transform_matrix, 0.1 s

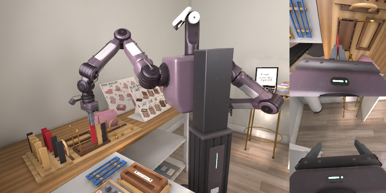R 322 -477 -5, 40 -55 -73, -81 -59 0, 110. L 178 532 169, 0 0 -100, 88 47 0, 5. Base. Camera -721 499 542, 92 -28 -27, -31 -95 -6
right matrix: 0.429 -0.809 0.402 0.322 -0.589 -0.588 -0.554 -0.477 0.685 0.001 -0.729 -0.005; gripper: 0.110
left matrix: -0.475 0.880 -0.003 0.178 0.880 0.475 0.000 0.532 0.001 -0.003 -1.000 0.169; gripper: 0.005
base: 0.000 0.000 0.000

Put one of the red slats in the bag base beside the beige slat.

right matrix: 0.429 -0.808 0.403 0.322 -0.590 -0.589 -0.553 -0.478 0.684 0.000 -0.729 -0.006
left matrix: -0.475 0.880 -0.001 0.178 0.880 0.475 0.003 0.531 0.003 0.001 -1.000 0.158; gripper: 0.000
